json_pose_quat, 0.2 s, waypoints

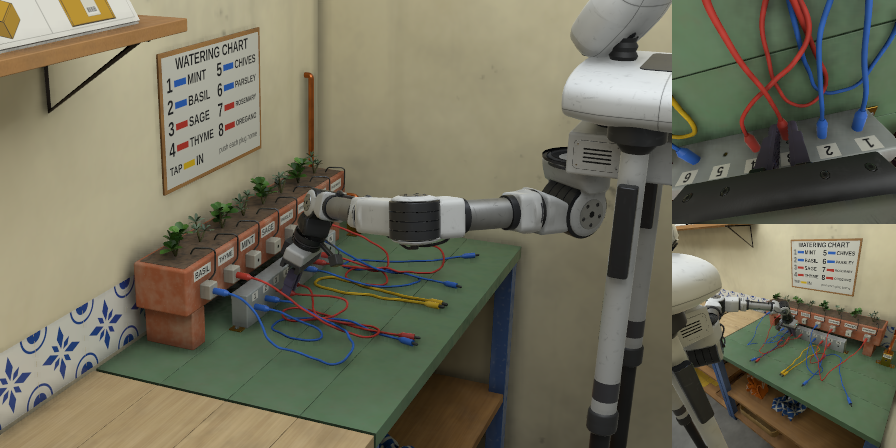R 838 70 48, 36 1 -93, -1 100 1, 13. Base. Camera -127 1947 928, 39 -86 -33, -91 -41 1
{"arm": {"position": [0.838, 0.070, 0.048], "rotation": [0.182, -0.006, 0.983, 0.005], "gripper": 0.013}, "base": [0.000, 0.000, 0.000]}

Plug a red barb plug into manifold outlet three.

{"arm": {"position": [0.846, 0.070, 0.049], "rotation": [0.185, -0.005, 0.983, 0.007], "gripper": 0.000}}
